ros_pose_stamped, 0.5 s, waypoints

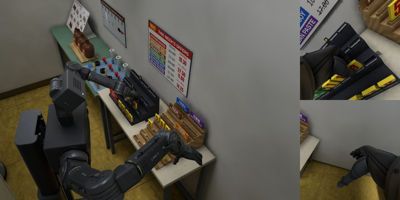R 528 -226 406, 0 0 -100, 100 0 0, 81, tips 13 -10 103, 18 89 104, 3 90 105, -11 90 102, -24 88 86. L 406 479 111, 2 1 -100, -93 -37 -2, 10, tips 12 -23 105, 12 -55 105, 6 -37 60, -8 -34 54, -18 -33 48. Base. Camera 251 -849 1344, 14 73 -67, 98 -19 0
right_pose: {position: {x: 0.5278, y: -0.2261, z: 0.4058}, orientation: {x: -0.707, y: -0.707, z: 0.000, w: 0.000}}
right_gripper: {position: 0.0806}
right_thumb: {thumb_x: 0.0125, thumb_y: -0.0103, thumb_z: 0.1033}
right_index: {index_x: 0.0177, index_y: 0.0890, index_z: 0.1043}
right_middle: {middle_x: 0.0033, middle_y: 0.0896, middle_z: 0.1053}
right_ring: {ring_x: -0.0105, ring_y: 0.0899, ring_z: 0.1022}
right_little: {little_x: -0.0237, little_y: 0.0878, little_z: 0.0858}
left_pose: {position: {x: 0.4057, y: 0.4789, z: 0.1106}, orientation: {x: -0.826, y: 0.563, z: -0.006, w: 0.010}}
left_gripper: {position: 0.0104}
left_thumb: {thumb_x: 0.0124, thumb_y: -0.0230, thumb_z: 0.1048}
left_index: {index_x: 0.0125, index_y: -0.0551, index_z: 0.1053}
left_middle: {middle_x: 0.0057, middle_y: -0.0368, middle_z: 0.0601}
left_ring: {ring_x: -0.0079, ring_y: -0.0337, ring_z: 0.0536}
left_little: {little_x: -0.0183, little_y: -0.0330, little_z: 0.0482}
base: {forward: 0.0000, left: 0.0000, turn_left: 0.000}

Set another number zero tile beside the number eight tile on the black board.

right_pose: {position: {x: 0.5277, y: -0.2261, z: 0.4059}, orientation: {x: -0.707, y: -0.707, z: 0.000, w: 0.001}}
left_pose: {position: {x: 0.4060, y: 0.4714, z: 0.1367}, orientation: {x: -0.824, y: 0.567, z: -0.006, w: 0.009}}
left_gripper: {position: 0.0114}
left_thumb: {thumb_x: 0.0125, thumb_y: -0.0219, thumb_z: 0.1047}
left_index: {index_x: 0.0121, index_y: -0.0566, index_z: 0.1052}
left_middle: {middle_x: 0.0057, middle_y: -0.0368, middle_z: 0.0618}
left_ring: {ring_x: -0.0079, ring_y: -0.0337, ring_z: 0.0551}
left_little: {little_x: -0.0173, little_y: -0.0331, little_z: 0.0503}
base: {forward: -0.0001, left: 0.0001, turn_left: 0.000}
